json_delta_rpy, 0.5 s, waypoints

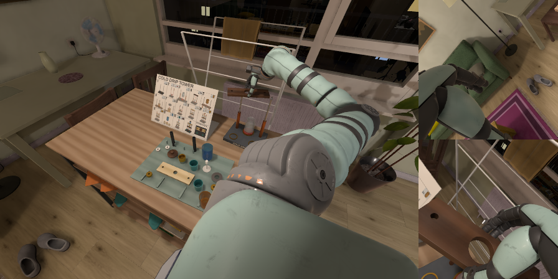R 179 -744 312, 23 11 -97, 39 -92 -1, 49, tips 13 9 104, 21 71 105, 6 71 105. L 460 318 527, 0 0 -100, -100 0 0, 81, tips 13 10 103, 18 -89 104, 3 -90 105. Base. Head -63 46. Camera 29 -73 698, 31 -62 -72, -89 -46 0

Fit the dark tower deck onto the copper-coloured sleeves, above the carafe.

{"right": {"position": {"x": -22.4, "y": -54.1, "z": -1.7}, "rotation": {"roll": 0.0, "pitch": 0.5, "yaw": -21.0}, "grip": 0.43, "thumb": {"thumb_x": 1.0, "thumb_y": 19.0, "thumb_z": -2.8}, "index": {"index_x": -0.7, "index_y": -9.6, "index_z": -0.7}, "middle": {"middle_x": -0.4, "middle_y": -9.6, "middle_z": -1.7}}, "left": {"position": {"x": 0.2, "y": 0.2, "z": -0.1}, "rotation": {"roll": -0.1, "pitch": 0.0, "yaw": 0.0}}, "base": {"forward": 0.0, "left": -0.1, "turn_left": 0.0}, "head": {"pan": 0.1, "tilt": 0.0}}
